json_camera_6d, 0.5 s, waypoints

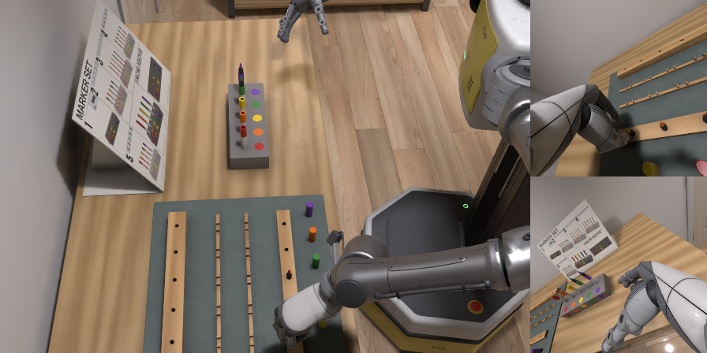R 100 -385 1587, -10 97 -22, -88 2 47, 104, tips 9 -10 133, 25 112 135, 6 113 135, -11 113 131. L 59 293 1138, 1 62 78, 92 -32 24, 8, tips 16 -33 135, 17 -68 135, 7 -47 81, -11 -44 71. Base. Camera 1145, 0 -62 -78
{"right": {"position": [0.100, -0.385, 1.587], "rotation": [-0.458, -0.244, -0.855, -0.883, 0.018, 0.468], "gripper": 0.104, "thumb": [0.009, -0.010, 0.133], "index": [0.025, 0.112, 0.135], "middle": [0.006, 0.113, 0.135], "ring": [-0.011, 0.113, 0.131]}, "left": {"position": [0.059, 0.293, 1.138], "rotation": [-0.398, -0.717, 0.571, 0.917, -0.315, 0.243], "gripper": 0.008, "thumb": [0.016, -0.033, 0.135], "index": [0.017, -0.068, 0.135], "middle": [0.007, -0.047, 0.081], "ring": [-0.011, -0.044, 0.071]}, "base": [0.000, 0.000, 0.000]}

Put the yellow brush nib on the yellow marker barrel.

{"right": {"position": [0.100, -0.385, 1.587], "rotation": [-0.457, -0.245, -0.855, -0.884, 0.017, 0.467], "gripper": 0.104, "thumb": [0.009, -0.010, 0.133], "index": [0.025, 0.112, 0.135], "middle": [0.007, 0.113, 0.135], "ring": [-0.011, 0.113, 0.131]}, "left": {"position": [0.058, 0.291, 1.140], "rotation": [-0.398, -0.717, 0.572, 0.917, -0.315, 0.244], "gripper": 0.009, "thumb": [0.016, -0.033, 0.134], "index": [0.017, -0.068, 0.135], "middle": [0.007, -0.047, 0.080], "ring": [-0.011, -0.044, 0.071]}, "base": [0.000, 0.000, 0.000]}
